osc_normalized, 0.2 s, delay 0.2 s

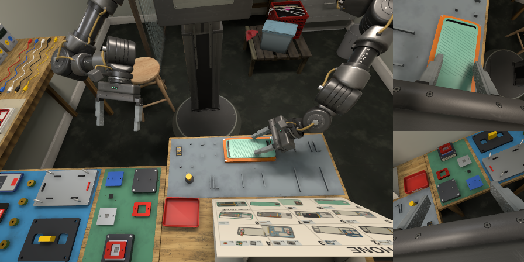R 543 -292 206, 74 -19 -64, -24 -97 1, 110. L 560 154 39, -3 -71 -70, -100 5 0, 54. Camera 874 -42 675, -52 -3 -85, 5 100 -6

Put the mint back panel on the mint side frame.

[0.000, 0.000, 0.000, 0.000, 0.000, 0.000, -0.99, -0.030, 0.139, 0.000, 0.000, 0.000, 0.000, 1.00]
